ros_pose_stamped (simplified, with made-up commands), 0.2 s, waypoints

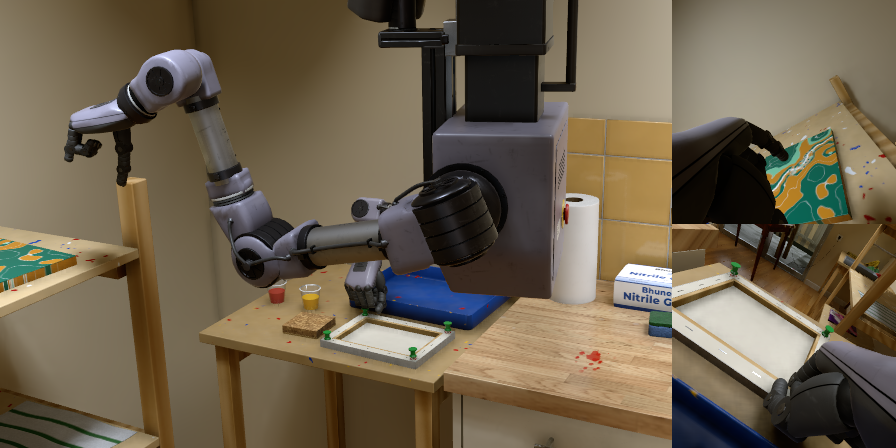R 367 -520 16, -16 -6 -99, 22 97 -9, 0, tips 35 65 102, 22 42 64, 5 39 62, -11 37 59, -27 36 54. L 633 168 521, 34 -6 -94, -94 -4 -34, 59, tips 15 4 124, 25 -97 125, 5 -43 74, -11 -40 66, -27 -38 60. Base. Camera -187 1418 837, 30 -91 -29, -95 -30 -4
right_pose: {position: {x: 0.3672, y: -0.5200, z: 0.0156}, orientation: {x: -0.111, y: -0.990, z: 0.036, w: 0.075}}
right_gripper: {position: 0.0000}
right_thumb: {thumb_x: 0.0350, thumb_y: 0.0650, thumb_z: 0.1020}
right_index: {index_x: 0.0217, index_y: 0.0421, index_z: 0.0642}
right_middle: {middle_x: 0.0050, middle_y: 0.0390, middle_z: 0.0618}
right_ring: {ring_x: -0.0112, ring_y: 0.0373, ring_z: 0.0586}
right_little: {little_x: -0.0269, little_y: 0.0363, little_z: 0.0544}
left_pose: {position: {x: 0.6326, y: 0.1678, z: 0.5211}, orientation: {x: -0.706, y: 0.686, z: -0.146, w: 0.098}}
left_gripper: {position: 0.0590}
left_thumb: {thumb_x: 0.0152, thumb_y: 0.0040, thumb_z: 0.1243}
left_index: {index_x: 0.0251, index_y: -0.0966, index_z: 0.1253}
left_middle: {middle_x: 0.0050, middle_y: -0.0434, middle_z: 0.0743}
left_ring: {ring_x: -0.0113, ring_y: -0.0398, ring_z: 0.0664}
left_little: {little_x: -0.0271, little_y: -0.0377, little_z: 0.0595}
base: {forward: 0.0000, left: 0.0000, turn_left: 0.000}

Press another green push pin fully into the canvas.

right_pose: {position: {x: 0.3635, y: -0.5184, z: 0.0059}, orientation: {x: -0.113, y: -0.989, z: 0.042, w: 0.082}}
right_thumb: {thumb_x: 0.0346, thumb_y: 0.0654, thumb_z: 0.1017}
right_index: {index_x: 0.0216, index_y: 0.0419, index_z: 0.0631}
right_middle: {middle_x: 0.0050, middle_y: 0.0408, middle_z: 0.0644}
right_ring: {ring_x: -0.0110, ring_y: 0.0375, ring_z: 0.0590}
right_little: {little_x: -0.0266, little_y: 0.0364, little_z: 0.0543}
left_pose: {position: {x: 0.6319, y: 0.1684, z: 0.5213}, orientation: {x: -0.706, y: 0.686, z: -0.146, w: 0.098}}
left_gripper: {position: 0.0592}
left_thumb: {thumb_x: 0.0151, thumb_y: 0.0040, thumb_z: 0.1242}
left_index: {index_x: 0.0249, index_y: -0.0967, index_z: 0.1253}
left_middle: {middle_x: 0.0050, middle_y: -0.0434, middle_z: 0.0742}
left_ring: {ring_x: -0.0112, ring_y: -0.0398, ring_z: 0.0663}
left_little: {little_x: -0.0267, little_y: -0.0376, little_z: 0.0600}
